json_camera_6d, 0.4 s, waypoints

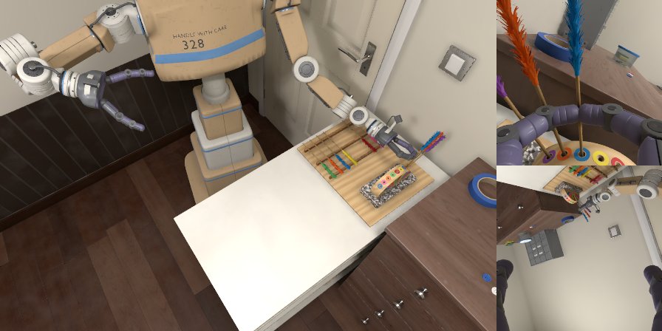R -263 -166 802, 94 16 30, 9 -97 23, 126, tips 0 -74 146, 0 74 147. L 565 -25 1079, 68 65 -35, -65 29 -71, 0, tips 0 6 130, 0 -6 131. Base. Camera 1062, -4 -54 -84
{"right": {"position": [-0.263, -0.166, 0.802], "rotation": [-0.326, 0.191, 0.926, 0.092, -0.968, 0.232], "gripper": 0.126, "thumb": [0.000, -0.074, 0.146], "index": [0.000, 0.074, 0.147]}, "left": {"position": [0.565, -0.025, 1.079], "rotation": [0.355, -0.706, -0.613, -0.646, 0.288, -0.706], "gripper": 0.000, "thumb": [0.000, 0.006, 0.130], "index": [0.000, -0.006, 0.131]}, "base": [0.000, 0.000, 0.000]}

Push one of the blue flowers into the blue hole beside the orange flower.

{"right": {"position": [-0.263, -0.166, 0.802], "rotation": [-0.326, 0.189, 0.926, 0.092, -0.969, 0.230], "gripper": 0.126, "thumb": [0.000, -0.074, 0.146], "index": [0.000, 0.074, 0.147]}, "left": {"position": [0.561, -0.019, 1.086], "rotation": [0.358, -0.703, -0.615, -0.646, 0.289, -0.706], "gripper": 0.000, "thumb": [0.000, -0.001, 0.125], "index": [0.000, 0.006, 0.123]}, "base": [0.000, 0.000, 0.000]}
